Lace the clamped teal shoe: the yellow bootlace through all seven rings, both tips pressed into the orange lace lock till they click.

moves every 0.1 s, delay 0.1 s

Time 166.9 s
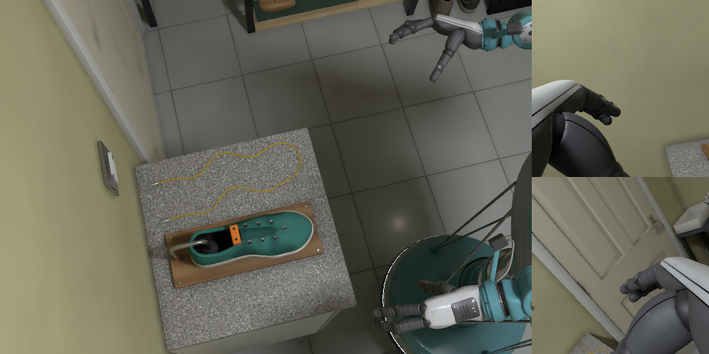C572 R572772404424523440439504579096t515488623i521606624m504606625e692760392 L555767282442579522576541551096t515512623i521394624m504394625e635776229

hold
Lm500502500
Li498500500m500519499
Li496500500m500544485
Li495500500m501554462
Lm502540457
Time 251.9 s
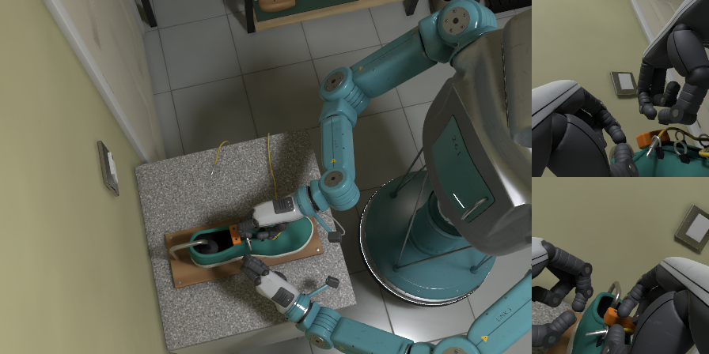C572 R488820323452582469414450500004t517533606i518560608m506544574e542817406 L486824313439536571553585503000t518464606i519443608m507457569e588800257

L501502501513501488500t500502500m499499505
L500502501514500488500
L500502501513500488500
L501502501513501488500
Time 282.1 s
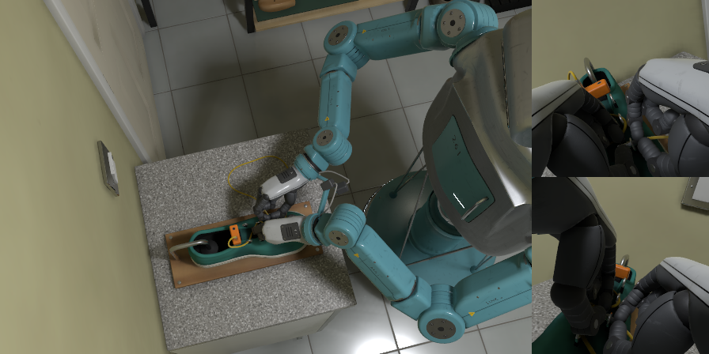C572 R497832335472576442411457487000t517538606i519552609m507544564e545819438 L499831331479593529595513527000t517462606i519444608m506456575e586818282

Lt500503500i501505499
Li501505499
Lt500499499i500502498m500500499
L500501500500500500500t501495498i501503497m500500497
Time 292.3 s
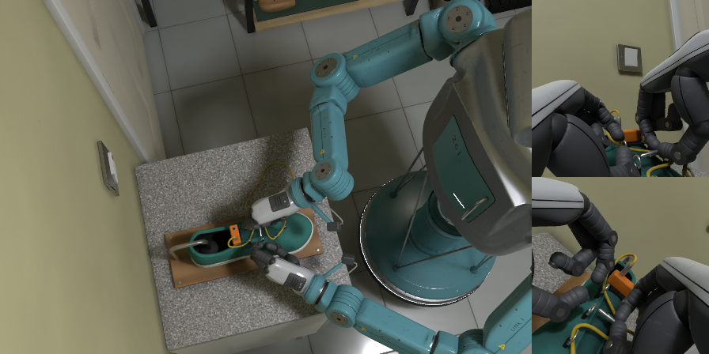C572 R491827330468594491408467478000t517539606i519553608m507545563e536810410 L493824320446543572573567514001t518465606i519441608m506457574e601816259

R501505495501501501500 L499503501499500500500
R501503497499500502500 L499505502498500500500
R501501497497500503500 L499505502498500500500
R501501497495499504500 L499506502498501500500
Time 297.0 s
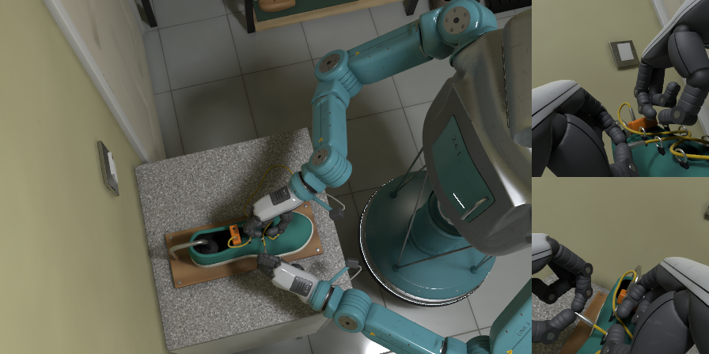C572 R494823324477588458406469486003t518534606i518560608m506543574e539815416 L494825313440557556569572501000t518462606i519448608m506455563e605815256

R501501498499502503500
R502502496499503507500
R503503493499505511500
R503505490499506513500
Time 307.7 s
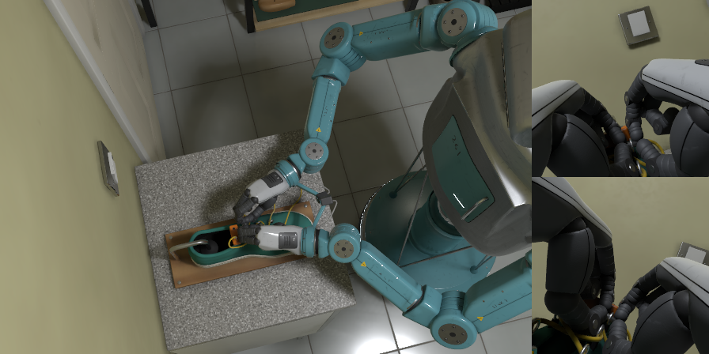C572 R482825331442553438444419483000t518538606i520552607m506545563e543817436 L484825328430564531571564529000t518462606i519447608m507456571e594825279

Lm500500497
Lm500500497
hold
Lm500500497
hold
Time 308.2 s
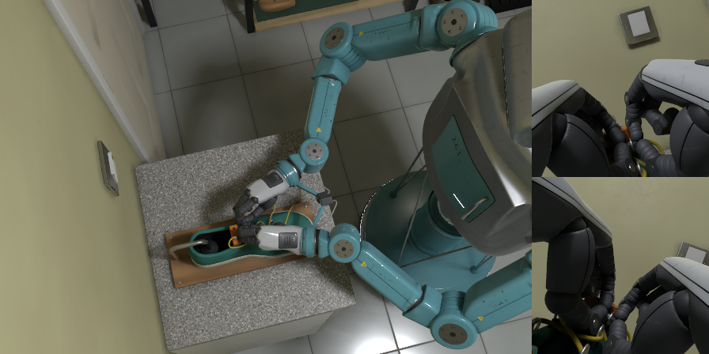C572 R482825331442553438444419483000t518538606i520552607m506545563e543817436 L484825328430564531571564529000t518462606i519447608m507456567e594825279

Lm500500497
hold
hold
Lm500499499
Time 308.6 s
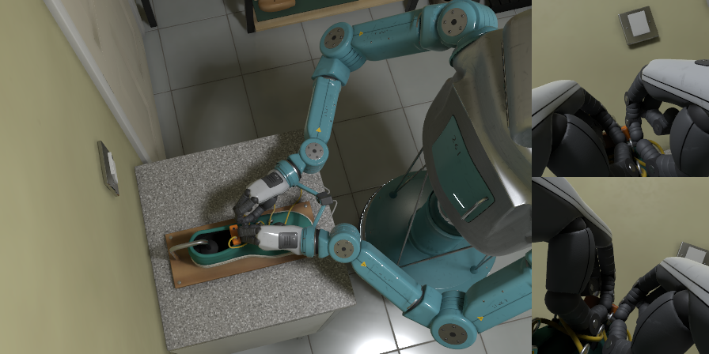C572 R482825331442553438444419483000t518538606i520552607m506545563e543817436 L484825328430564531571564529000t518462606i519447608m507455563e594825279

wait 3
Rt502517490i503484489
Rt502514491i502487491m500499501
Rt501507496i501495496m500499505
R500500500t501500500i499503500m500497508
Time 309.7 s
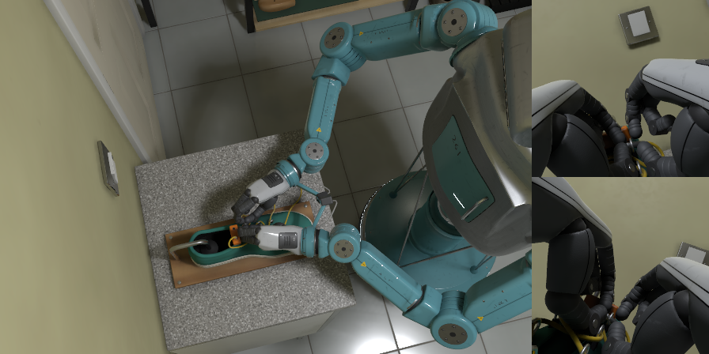C572 R482825331442553438444419483000t518536607i519558608m506543571e543817436 L484825328430564531571564529000t518461606i519447608m507455563e594825279

R501501501m500500502 L501500499
R501500503m500500502e499497504 L502499497501500498500
R502499505t500499500i500501500m500500502e499496506 L503499495502500496500t501498499i501503498
R503496506498501500500t499497500i499502500 L504498494503499495500i500503499m500500502
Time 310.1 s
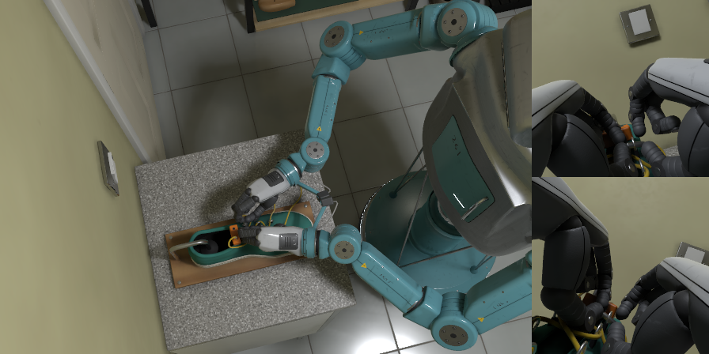C572 R482825333442553438445419483000t518536607i519558608m506543574e543816437 L485825327432566532573561530000t517461606i519447608m507455563e594824277

R504494506496501500500t500497500 L504498493503499495500t500499500m500501503
R504492504493502500500t500499500 L503497492501499494500i500502499m500501503
R505491501491503500500 L503495492498500493500
R507492498490504501500 L503494492494501492500
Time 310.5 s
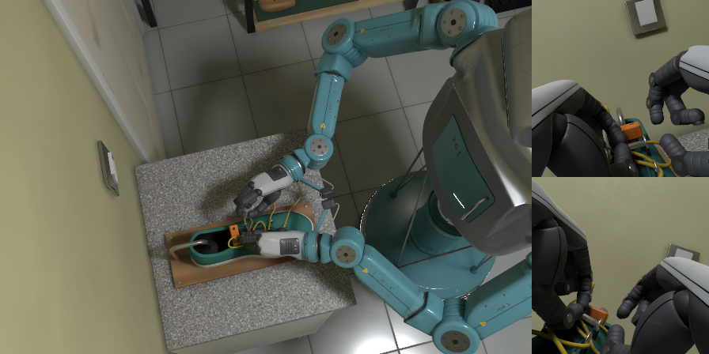C572 R484821334440547435444418492003t517534607i518560608m506543574e545818438 L487824324437571532578554532000t518462606i519448608m507456566e593821274

R509493496490504501500 L502491492491502491500
R508495495492503500500 L502492494490502492500t500498499m500500501
R505496496495502500500 L501494496492501494500e490483491
R503498498497501501500 L501496498496501497500
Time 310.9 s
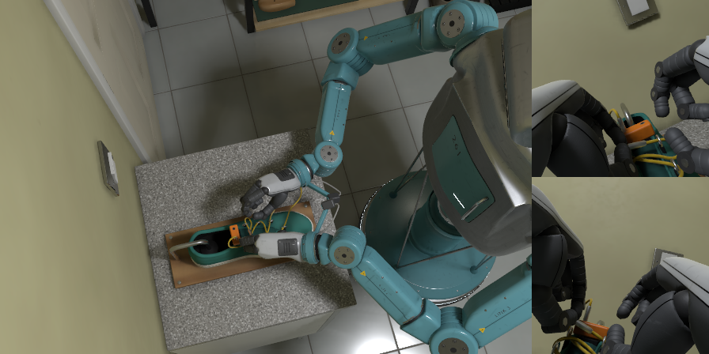C572 R487819333437539433444417503003t517534607i518560608m506543574e548823435 L488821321446581524584549523000t517462606i519448608m507456567e589814269

R501499499
L500500500
hold
hold
hold
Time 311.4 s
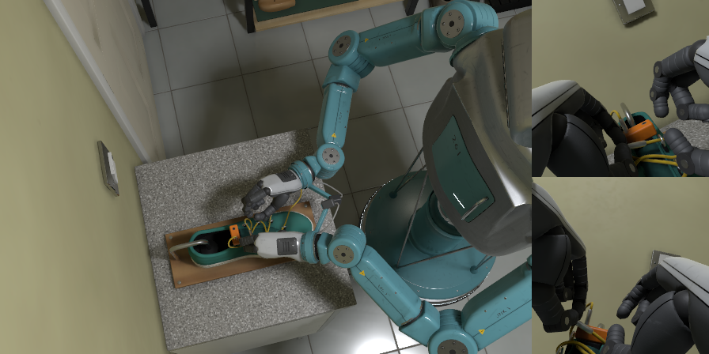C572 R487819332437538433445417505003t517534607i518560608m506543574e549823434 L488821321447581523584549522000t517462606i519448608m507456567e588813268

R500500497502501496500
R499501493504502491500e492495494
R499502489505502486500e488492488
R499505486506502484500
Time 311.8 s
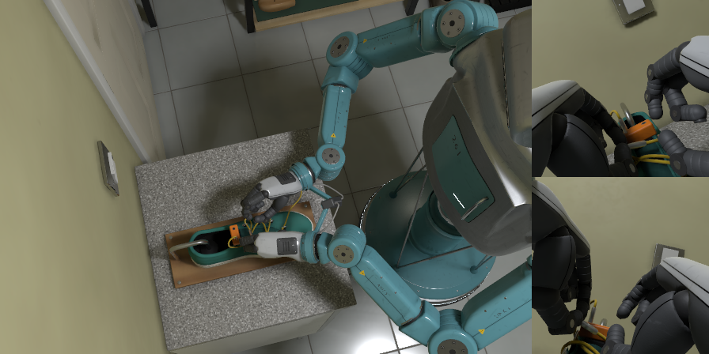C572 R487819330440548436436423503003t517534607i518560608m506543574e546821432 L488821321447581523584549522000t517462606i519448608m507456567e588813268

R499505486505502488500
R498505488503501493500
R497505492
R496503496
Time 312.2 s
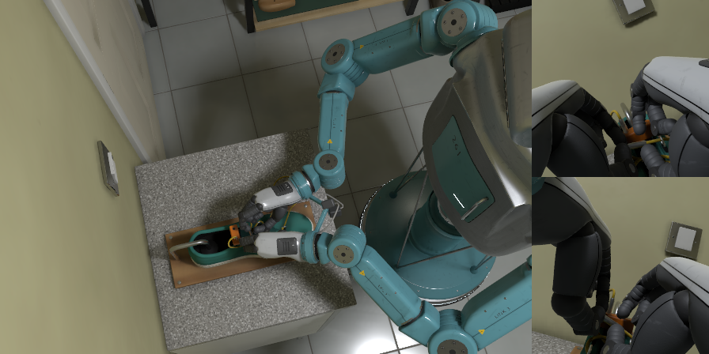C572 R486822325446558439427432500003t517534607i518560608m506543574e544820426 L488821321447581523584549522000t517462606i519448608m507456567e588813268

R498502498
hold
hold
Rt500503500i500496500
Rt500505500i501494500
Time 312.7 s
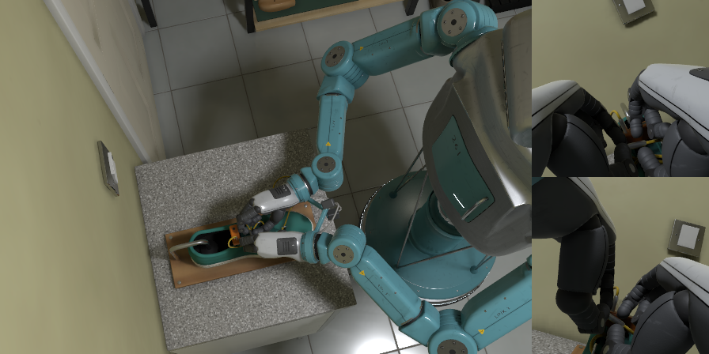C572 R486822324446558439427432500002t518534607i518559608m506543574e544820425 L488821321447581523584549522000t517462606i519448608m507456567e588813268

hold
Ri501494499
Rt500499498i500498498
Rt501502496i501495496m500500498
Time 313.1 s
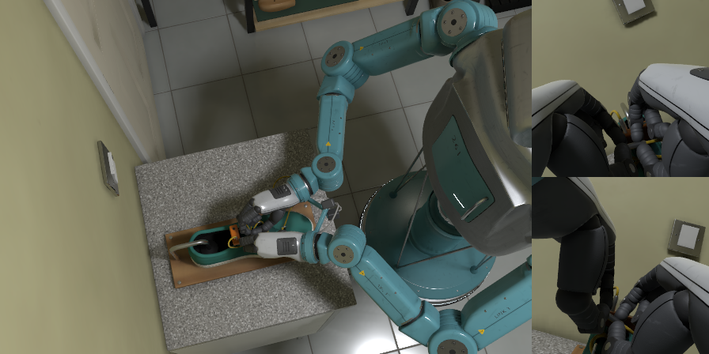C572 R486822324446558439427432500000t517537607i519554609m506543574e544820425 L488821321447581523584549522000t517462606i519448608m507456567e588813268

Rt501506495i501493495m500500497
Rt501507496m500500497
Rt501507497i502493496m500500497
Rm500500497
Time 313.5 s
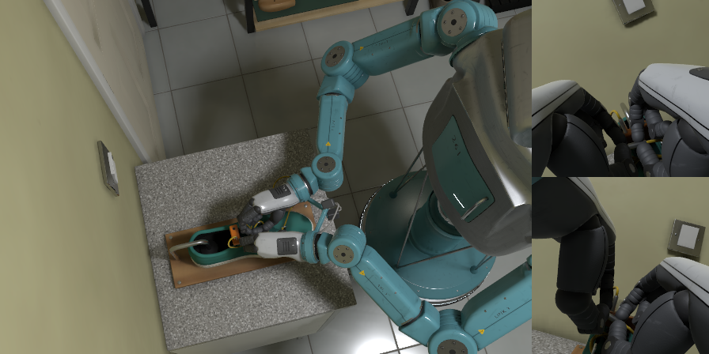C572 R486822324446558439427432500000t518538605i519553607m507543571e544820425 L488821321447581523584549522000t517462606i519448608m507456567e588813268

Ri501493496m500500497
Rt500507497m500500497
Ri500493496m500500497
hold
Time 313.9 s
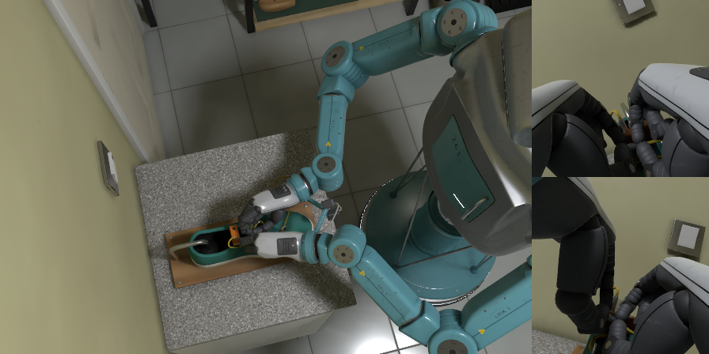C572 R486822324446558439427432500000t518538605i520553607m507543567e544820425 L488821321447581523584549522000t517462606i519448608m507456567e588813268

Ri501492496m500500497
Rt501509496i500490495
Rt502514492i501486491m500501498 Lt500499500i500501500
Rt502517490i503484489 Lt500501500i500499500
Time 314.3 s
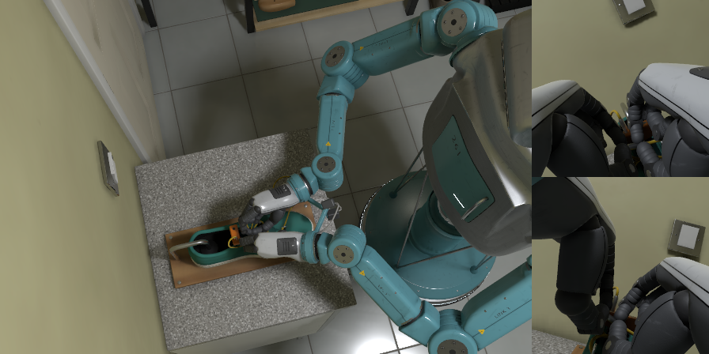C572 R486822324446558439427432500000t518538606i520552608m507544564e544820425 L488821321447581523584549522000t517462606i519448608m507456567e588813268

Rm500501499 Lt500502500i500498500
Lt500503500i500497500
Lt500501500i499496500m500500502
Rt503517489 L500500499t500501500i499496500m500500505
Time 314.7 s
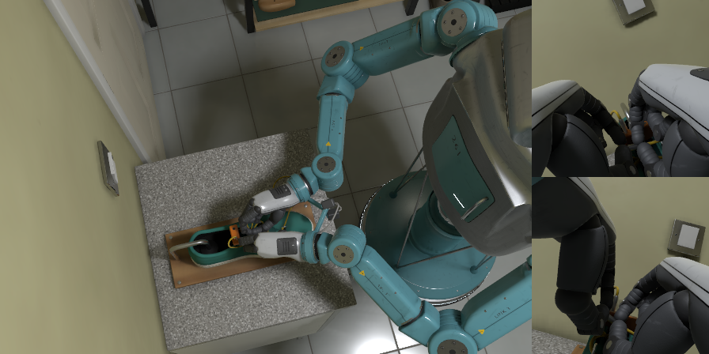C572 R486822324446558439427432500000t517538606i519552608m507545563e544820425 L488821321447581523584549522000t517464606i519445608m507456568e588813268

L502498495i499497500m500500502
R500498500 L504494490i500498500m499500502
R500492496501501498500 L505489480504503501500m499500502
R501485492501501496500 L504486473508506502500
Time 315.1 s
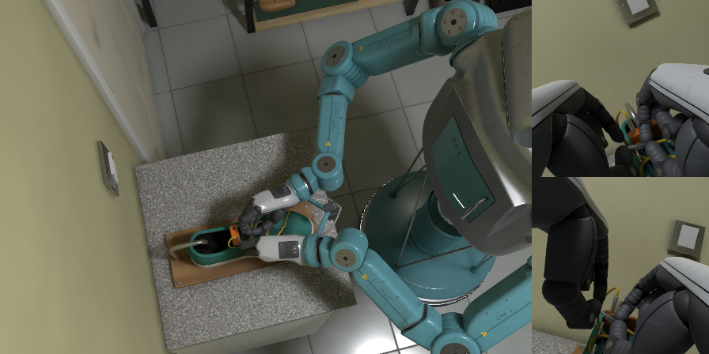C572 R486821324446559440426432500000t517538606i519552608m507545563e543820424 L489818317447581526584549522001t517465606i518441608m506456571e590812264

R501478488501501494500 L503486471512509503500m500500502
R501473487502502493500e486484481 L501487473515510504500m500500502
R501471486502502492500e485482478 L500488476516511504500
R501472486502502492500e488483477 L500490478515510504500
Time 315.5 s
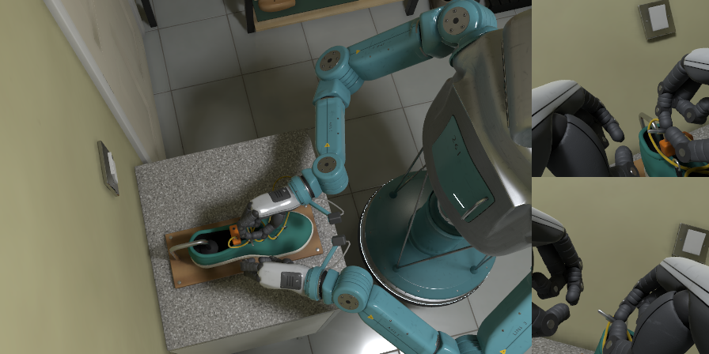C572 R486811319451565442420440501000t517538606i519552608m507545563e538814417 L490812307448571548585549520001t517465606i518441608m506457574e598807253

R501478489502501495500e492487482 L500493484512507505500
R501485493502500499500e494490490 L500496491508504505500
R500493498504498504500 L499502497504501506500
R498498501506495508500 L497507501501499507500
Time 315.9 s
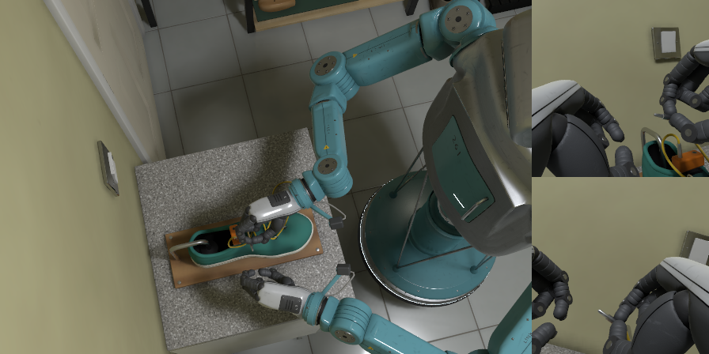C572 R487805316452568445419442498000t517538606i519552608m507545563e535810413 L490810302447560560582553520001t517465606i518441608m506457574e601804249

R498500503508493512500 L496511503500498508500
R498501504510492514500 L496511503499498509500
R498502504511491515500 L496511503498498509500
R497502504510491515500 L496510503499498509500
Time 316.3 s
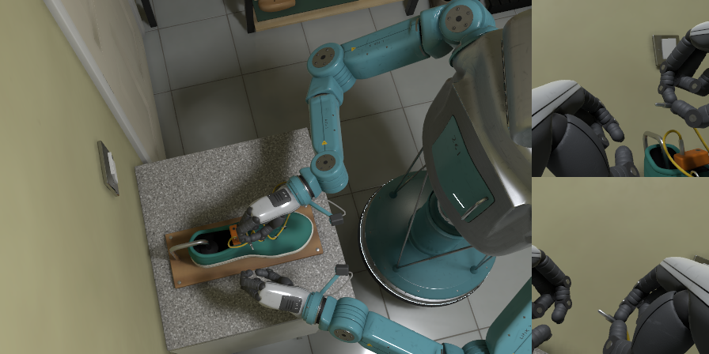C572 R486805317445566448432429481000t517538606i519552608m507545563e534808419 L488814303438554558575563522001t517465606i518441608m506457574e602813255

R497502504510492514500 L496510502499498508500
R498501504510492514500 L496510502499498507500
R498501504510492514500e495489515 L496509502499499507500
R498502504510491514500 L496509502499499507500
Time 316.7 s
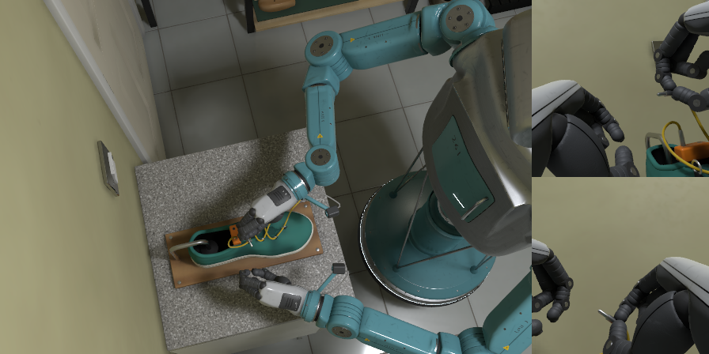C572 R484805319438561451452421463000t517538606i519552608m507545563e532805425 L486818304432547556567571522001t517465606i518441608m506457574e603819261

R497502504510491515500 L497508502499499506500
R497502503510491515500 L497508502499499506500
R497502503510492514500 L497507502499499505500
R498502504510492514500 L498507502499499504500
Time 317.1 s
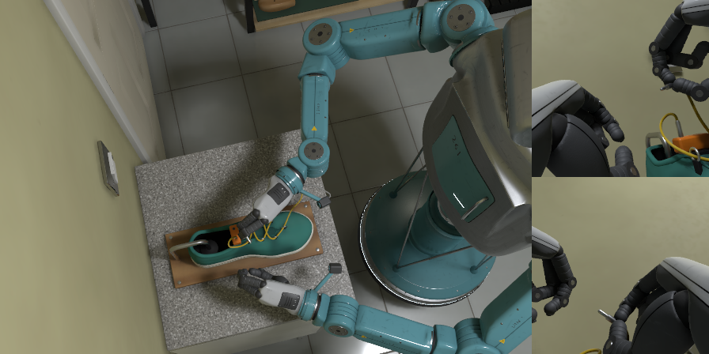C572 R483806320432554451475420446000t517538606i519552608m507545563e531801430 L484821305427542554560577522001t517465606i518441608m506457574e603823266

R498502504510491514500 L499504501499499503500
R497501504510491514500 L499502500
R497502504511492515500 L499501500500500501500
R498502504510492515500
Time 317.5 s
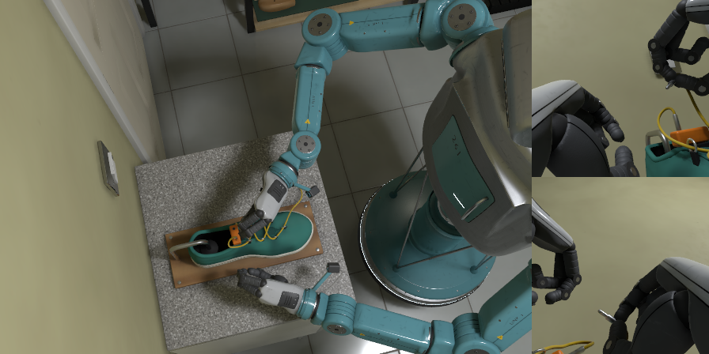C572 R482806322427546450499426433000t517538606i519552608m507545563e531799434 L484822305425540553558579522001t517465606i518441608m506457574e602824267

R498502503510491514500
R497502503510491514500 L500500500
R497501503510492514500
R497501504510492514500
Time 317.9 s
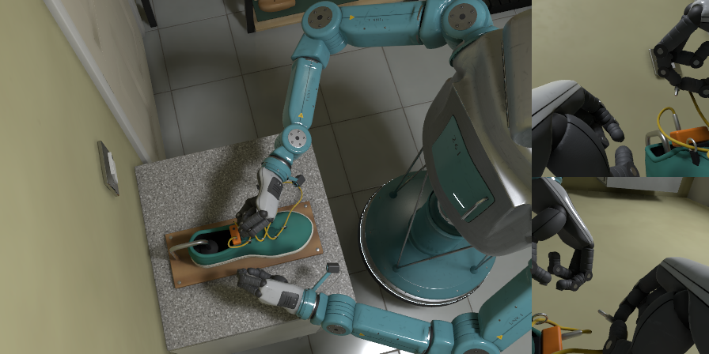C572 R481807323424538447522439424000t517538606i519552608m507545563e530797437 L484822305425540553558579522001t517465606i518441608m506457574e602824268

R498501504510492514500
R497502504511492515500
R497502503510491515500
R497501503510491514500
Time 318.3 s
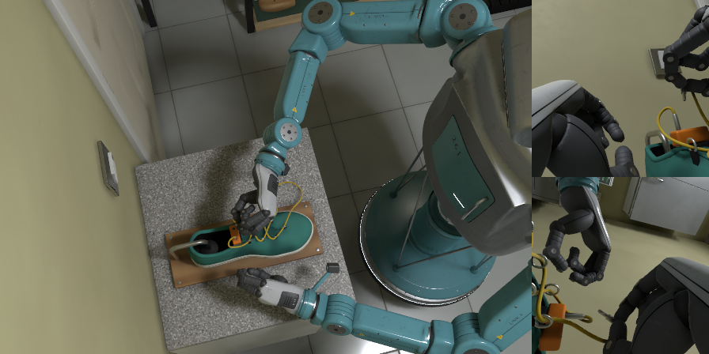C572 R479807325424530443543458420000t517538606i519552608m507545563e531796438 L484822305425540553558579522001t517465606i518441608m506457574e602824268

R498502504510492514500
R497501504510492515500
R497503503510491514500e502506498
R497503503510492514500
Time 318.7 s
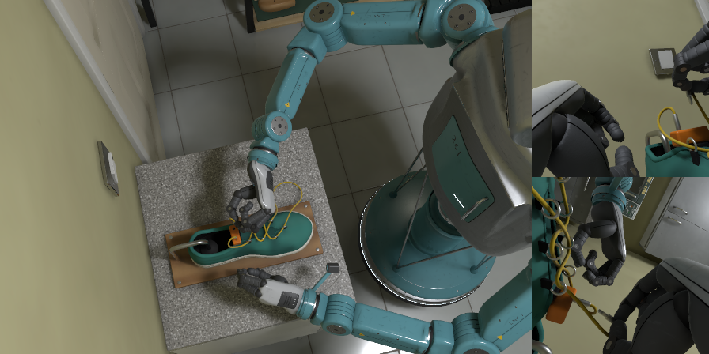C572 R478808326426523437560481422000t517538606i519552608m507545563e531798438 L484822305425540553558579522001t517465606i518441608m506457574e602824268

R497503503509493513500
R497504503508494511500
R498506502505496506500
R499508501502498503500
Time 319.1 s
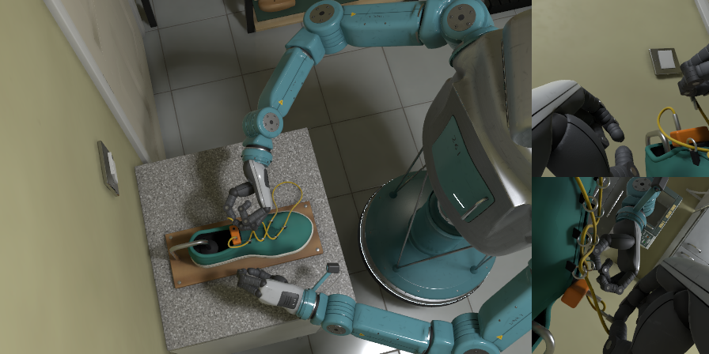C572 R477809327428519433568499427000t517538606i519552608m507545563e531798438 L484822305425540553558579522001t517465606i518441608m506457574e602824267

R500509500
R501507500
R500503500
hold
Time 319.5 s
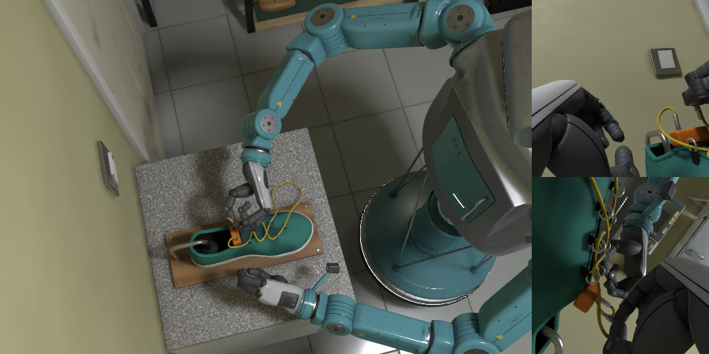C572 R477812327428518433568500427000t517538606i519552608m507545563e532800437 L484822305425540553558579522001t517465606i518441608m506457574e602824267

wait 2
R500501498
R500501497
R500502496499500501500
R500503496498500501500
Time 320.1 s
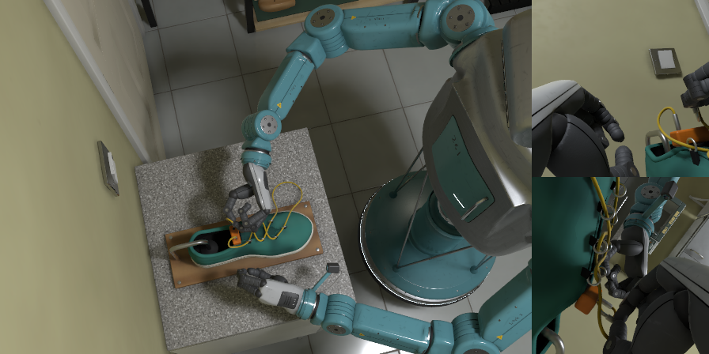C572 R477812326428518433568500427000t517538606i519552608m507545563e532801436 L484822305425540553558579522001t517465606i518441608m506457574e602824267

R500505497
R500505499
R500505500
R500506500
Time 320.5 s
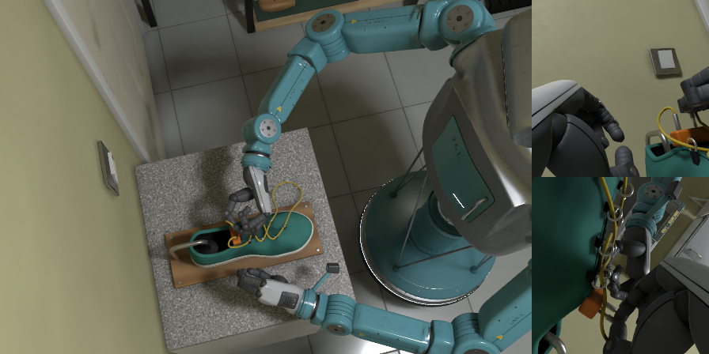C572 R477814325428516432568499427000t517538606i519552608m507545563e533804435 L484822305425540553558579522001t517465606i518441608m506457574e602824267

R500507500
R500507500
R500508500
R500509500
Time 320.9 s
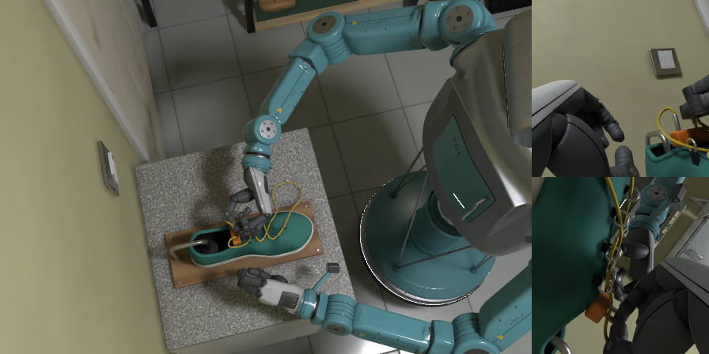C572 R477816325428516432568499427000t517538606i519552608m507545563e534805434 L484822305425540553558579522001t517465606i518441608m506457574e602824267

R500508500
R500507500500500500500
hold
hold
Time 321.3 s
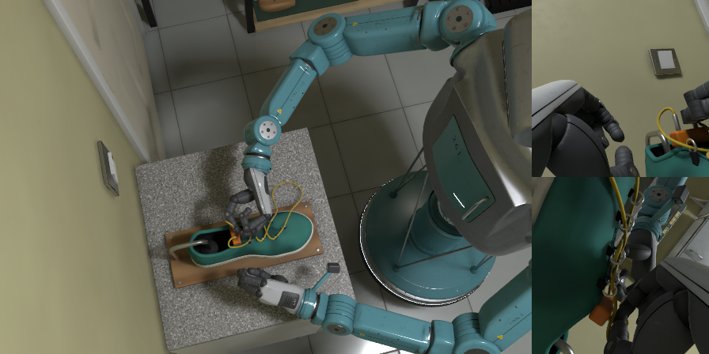C572 R477817325428515433568499427000t516539606i519552608m507545563e534806434 L484822305425540553558579522001t517465606i518441608m506457574e602824268

R500505500t503516491i503485490
R500504500t503513493i503488492
R500502500t503511494i502489493
R500501499t503510495i502490494
Rt502507497i501494496m500500502
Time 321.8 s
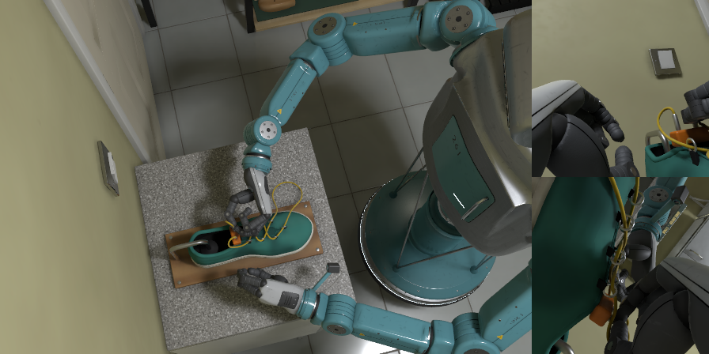C572 R478817325428516433568499427000t516538606i519552608m507545563e534805434 L484822305425540553558579522001t517465606i518441608m506457574e602824268

Rt502501499i500501499m500499507
Rt501497500i499506500
Ri499507500
R500500499t500497501i499506500m500500502
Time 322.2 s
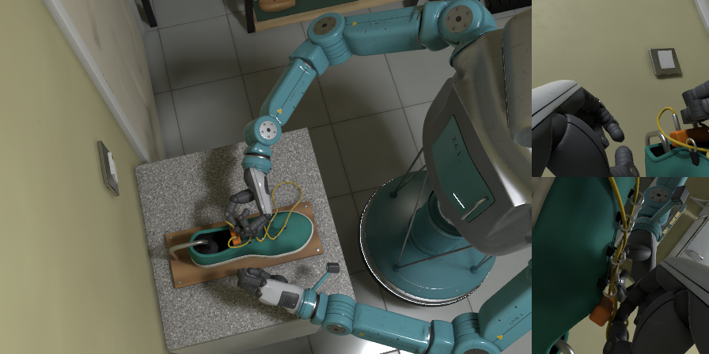C572 R478817325428516433568499427000t517537606i519556608m507544569e534806434 L484822305425540553558579522001t517465606i518441608m506457574e602824267

R500499500t501498501i500502500m500500502
Rm500500502
R500499501t500497500i500502500m500500502
R503499503i500503500m500500502
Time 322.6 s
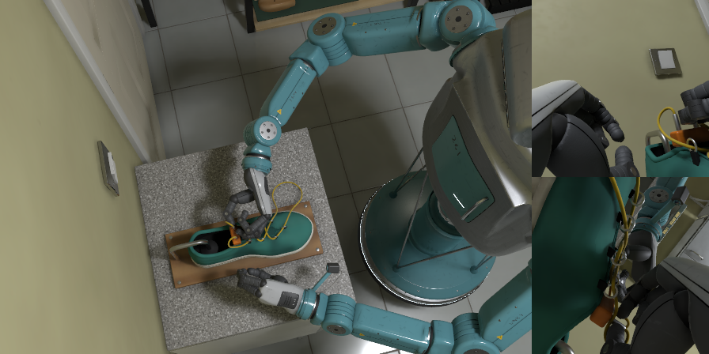C572 R478817325428516432568499427003t518534607i518560608m507543572e534805434 L484822305425540553558579522001t517465606i518441608m506457574e602824267

R508498507m500500502 Lt500503500i499497500
R513495514501500499500t500494500i499507500 L501499499500500499500t500509500i499492499
R518492521502500498500t499488500i498511500 L503496498500500498500t499514500i498487499
R520486529506500495500t497485501i497515500 L509489495501501495500t498514502i498484500
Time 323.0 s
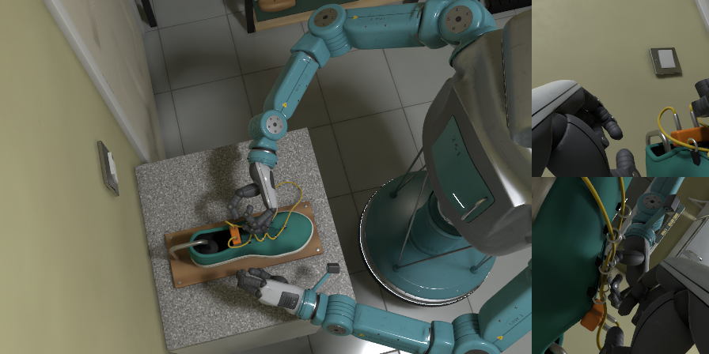C572 R483815331428518433568499427014t517527607i517568608m507543574e535802443 L484822305426541553559578522013t517473606i517433607m506456574e603824267

R520483533509500491500t497486507i498516508e497455538 L516482491501502491500t497516508i498483509
R517480533511500488500t498487510i499512510e499453532 L520478489501503489500t498513510i499489510
R515482531513500486500t498492508 L521478488501503488500t498509507
R511482529513500486500i500502503 L520478488501504489500t500504503i500497503
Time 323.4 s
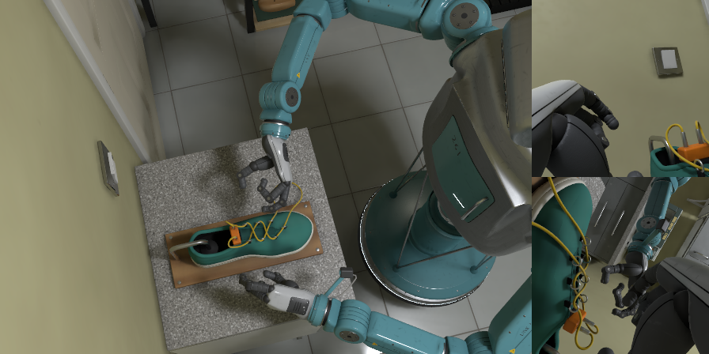C572 R490808345432538437568500427039t514510616i515585617m507543574e534783456 L492814300434550556570568521039t514490616i515416617m506456574e608816254

R509484526512499487500t499498502 L519479489501504489500t500502501
R507487520510499490500t502499500 L515483491501502491500t501501501
R505491514507500493500 L511488494501501493500
R503495507504500496500t501500500 L506494497501501496500e503483489
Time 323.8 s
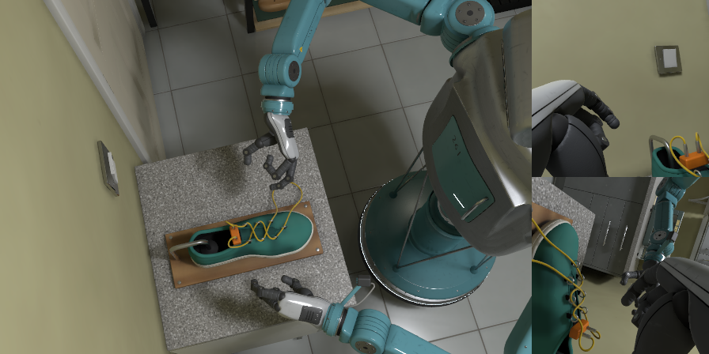C572 R494803354439556444568500427041t515508617i515585618m507543574e536774461 L499807297443558559579558519041t515492617i515414618m506456574e611804244

R501498503 Le501489494
hold
L500500500
hold
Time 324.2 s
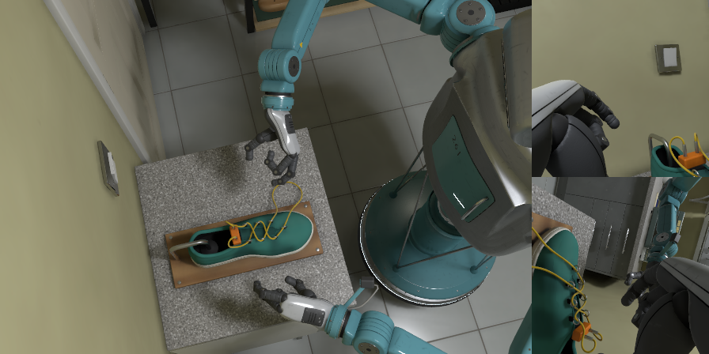C572 R494803355440558445568500427041t515508617i515585618m507543574e536774461 L500806296444558560580557519041t515492617i515414618m506456574e611801242

hold
hold
hold
hold
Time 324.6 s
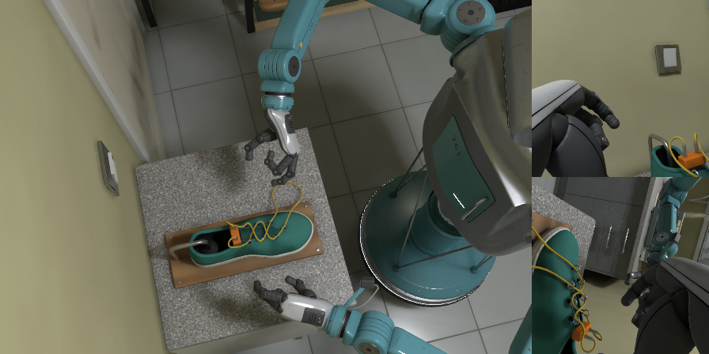C572 R494803355440558445568500427041t515508617i515585618m507543574e536774461 L500806296444558560580557519041t515492617i515414618m506456574e611801242

hold
hold
hold
hold
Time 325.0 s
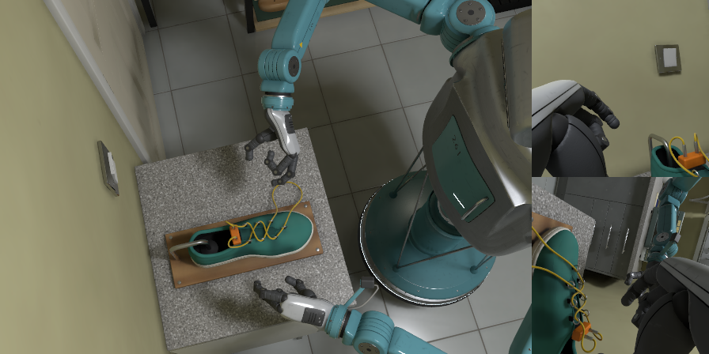C572 R494803355440558445568500427041t515508617i515585618m507543574e536774461 L500806296444558560580557519041t515492617i515414618m506456574e611801242

done
